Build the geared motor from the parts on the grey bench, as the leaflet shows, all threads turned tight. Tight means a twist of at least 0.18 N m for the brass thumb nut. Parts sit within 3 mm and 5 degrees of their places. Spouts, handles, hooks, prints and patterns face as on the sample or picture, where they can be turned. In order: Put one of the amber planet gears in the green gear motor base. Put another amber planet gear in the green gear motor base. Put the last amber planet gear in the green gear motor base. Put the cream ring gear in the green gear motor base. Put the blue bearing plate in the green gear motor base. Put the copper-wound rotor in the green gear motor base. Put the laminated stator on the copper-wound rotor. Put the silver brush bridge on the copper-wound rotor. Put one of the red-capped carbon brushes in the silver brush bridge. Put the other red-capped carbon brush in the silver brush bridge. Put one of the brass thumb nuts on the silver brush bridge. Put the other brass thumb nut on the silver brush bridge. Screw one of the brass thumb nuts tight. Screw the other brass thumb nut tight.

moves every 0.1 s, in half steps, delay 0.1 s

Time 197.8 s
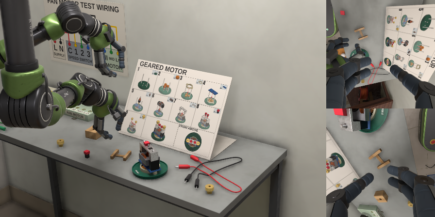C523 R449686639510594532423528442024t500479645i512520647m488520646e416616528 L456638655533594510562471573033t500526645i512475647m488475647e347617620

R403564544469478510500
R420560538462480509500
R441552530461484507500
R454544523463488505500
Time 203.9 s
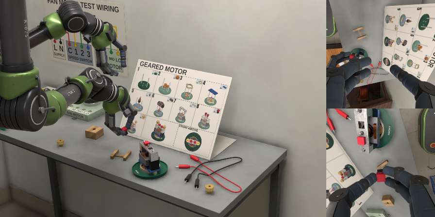C523 R464679628513595528418527449010t500486644i512513646m488514646e413616524 L457637656533594510562470573033t500526645i512475647m488475647e348616620

R601498449464520524500
R580508462462516530500
R558512472463512531500
R537514483473508524500
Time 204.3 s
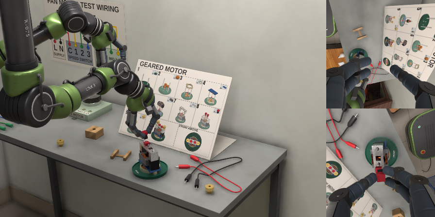C523 R479679620503599510411508455010t500486644i512513646m488514646e415616533 L457637656533594510562470573033t500526645i512475647m488475647e348616620

R519512488482504516500
R508508494490502508500
R501504496
hold
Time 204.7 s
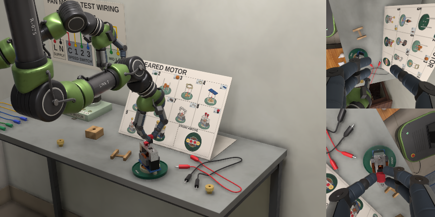C523 R483681618494600500410495457010t500486644i512513646m488514646e420617540 L457637656533594510562470573033t500526645i512475647m488475647e348616620

hold
hold
hold
R500500500501496501500t500505499m500494498
R497504500500494503500
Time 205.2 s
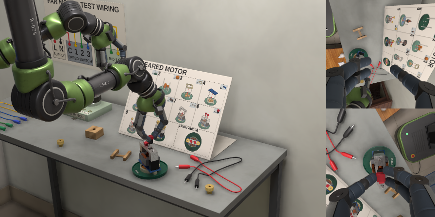C523 R483682618494600500410495458010t500486644i512512646m488514646e420616541 L457637656533594510562470573033t500526645i512475647m488475647e348616620

R499508499500494503500
R499512499
R499512499
R499514499
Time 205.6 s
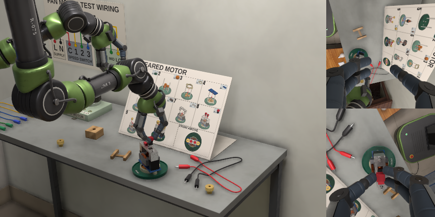C523 R483683618493600500411494455010t500485645i512512646m488513646e420616541 L457637656533594510562470573033t500526645i512475647m488475647e348616620

R499514499
R499514499
R499514499
R499512499
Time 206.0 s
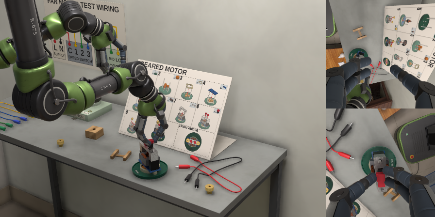C523 R483685618493600499411493455010t500485645i512512646m488513646e420616541 L457637656533594510562470573033t500526645i512475647m488475647e348616620

R497512500
R497512500
R499516499
R499518499
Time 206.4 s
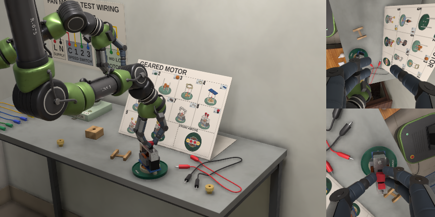C523 R483687618493600500411494455010t500485645i512512646m488513646e421616542 L457637656533594510562470573033t500526645i512475647m488475647e348616620

R499514499i500496499
R499512499
hold
Rt500505498m500495498
